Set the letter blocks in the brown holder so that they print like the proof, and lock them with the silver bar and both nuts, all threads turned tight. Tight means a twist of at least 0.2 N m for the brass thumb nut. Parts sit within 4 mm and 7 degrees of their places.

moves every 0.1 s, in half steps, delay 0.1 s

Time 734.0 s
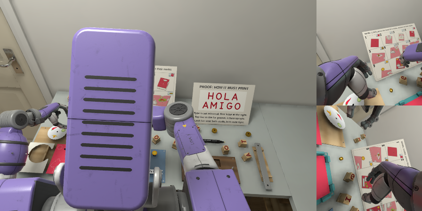C548 R460698399549584524457500590037t515521624i523573625m506573625r490540566e521641361 L409692397545589510494514401041t515481624i524425625m506425625r490460566e387682301

B512541490
B512541490
B511540491
B511539491
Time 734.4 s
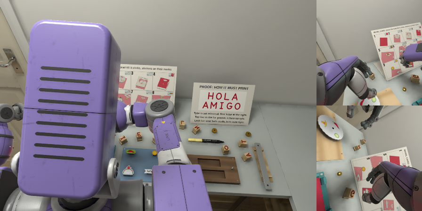C548 R446698403550584523459500591037t515521624i523573625m506573625r490540566e507641364 L396692403545589509491514401041t515481624i524425625m506425625r490460566e370682307

B511538491
B511536492
B511536492
B510534492
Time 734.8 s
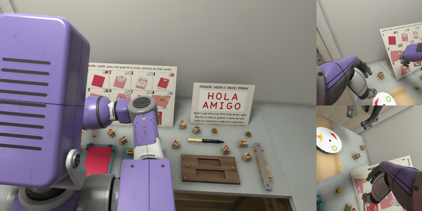C548 R434698407550584521461500592037t515521624i523573625m506573625r490540566e493641367 L383692409545589507488514402041t515481624i524425625m506425625r490460566e355682313

B510533492
B509531493
B508529493
B508528493
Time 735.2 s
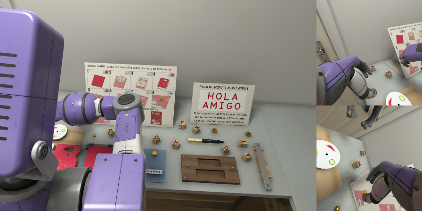C548 R424698411551584520463500593037t515521624i523573625m506573625r490540566e481641370 L373692414545589507486514402041t515481624i524425625m506425625r490460566e342682320

B508527494
L500500500 B507524495
B506523495
B506521495
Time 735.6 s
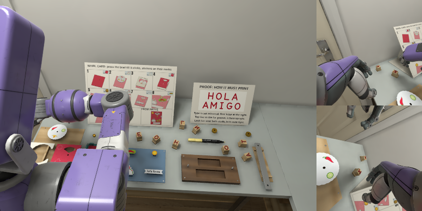C548 R414698415551584519465500594037t515521624i523573625m506573625r490540566e471641372 L363692419545589506484514402041t515481624i524425625m506425625r490460566e332682324

B505518496
B505516496
B504514496
B504512497
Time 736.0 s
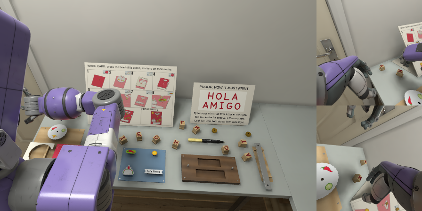C548 R408698418552584519466500594037t515521624i523573625m506573625r490540566e465641374 L358692422546589505483514402041t515481624i524425625m506425625r490460566e324682328

B503510498
B502507499
B501505499
hold
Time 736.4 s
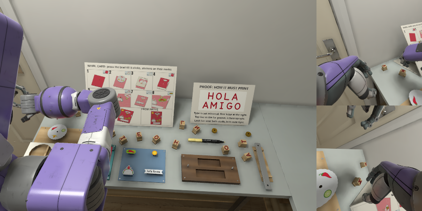C548 R404699419552584518467500594037t515521624i523573625m506573625r490540566e461641375 L354692424546589505483514403041t515481624i524425625m506425625r490460566e320682330

hold
hold
R495520518
R489540535
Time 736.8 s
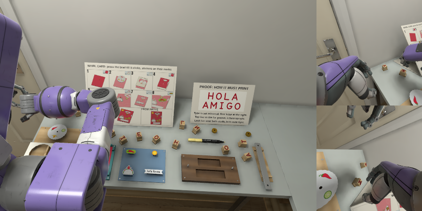C548 R404698419552584518467500594037t515521624i523573625m506573625r490540566e460641375 L354692424545589505482514403041t515481624i524425625m506425625r490460566e320682330

R489552535
R492546524
R497530511
hold
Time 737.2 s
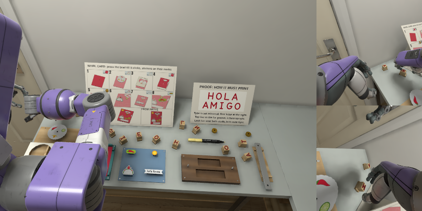C548 R402707426552584518467500594037t515521624i523573625m506573625r490540566e456646374 L354692424545589505482514403041t515481624i524425625m506425625r490460566e320682330

hold
hold
hold
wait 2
R504514513499498501500
